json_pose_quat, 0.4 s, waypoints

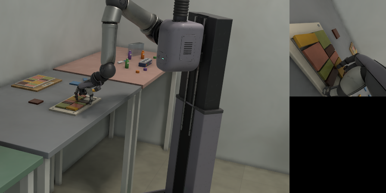R 427 -133 26, -5 -20 -98, 71 -69 11, 36, tips 12 7 104, 12 73 105, 5 37 53, -8 36 47. Base. Camera 969 1488 605, -44 -84 -30, -89 44 9
{"arm": {"position": [0.427, -0.133, 0.026], "rotation": [0.085, 0.918, 0.381, -0.060], "gripper": 0.036, "thumb": [0.012, 0.007, 0.104], "index": [0.012, 0.073, 0.105], "middle": [0.005, 0.037, 0.053], "ring": [-0.008, 0.036, 0.047]}, "base": [0.000, 0.000, 0.000]}

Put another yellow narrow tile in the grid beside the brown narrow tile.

{"arm": {"position": [0.445, -0.163, 0.048], "rotation": [0.073, 0.891, 0.445, -0.050], "gripper": 0.045, "thumb": [0.013, 0.000, 0.104], "index": [0.012, 0.078, 0.105], "middle": [0.005, 0.036, 0.062], "ring": [-0.008, 0.034, 0.054]}}
